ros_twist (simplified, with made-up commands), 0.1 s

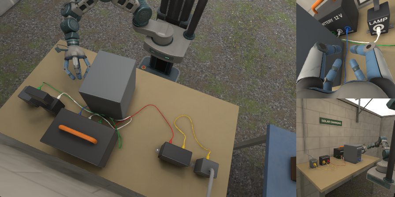R 615 -275 135, 69 51 -52, -34 -40 -85, 40, tips 0 -29 157, 29 0 157, 0 30 158, -29 0 157. Base. Camera 930 205 922, -42 -10 -90, -41 91 9

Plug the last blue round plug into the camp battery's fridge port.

finished: true
